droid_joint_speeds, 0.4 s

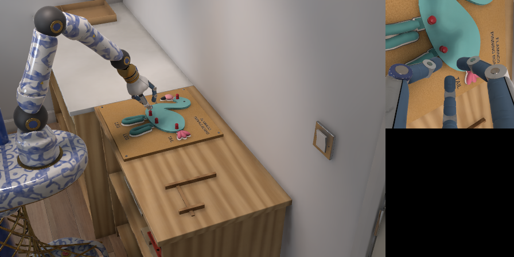R joints 0 15 17 123 -17 17 76, 516 125 132, 42 11 -90, 66 -71 22, 25, tips 0 -21 147, 17 10 147, -17 10 147. Torso joints 518. Base. Camera 45 -1510 1151, 31 77 -56, 92 -38 -2

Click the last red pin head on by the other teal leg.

[0.18, -0.49, 0.12, 0.39, 0.25, -0.45, -0.20, 0.65, 0.000, -0.017, 0.000, 0.014, 0.010, -0.001, -0.013, 0.008, 0.000, 0.000, 0.000, 0.000, 0.000]
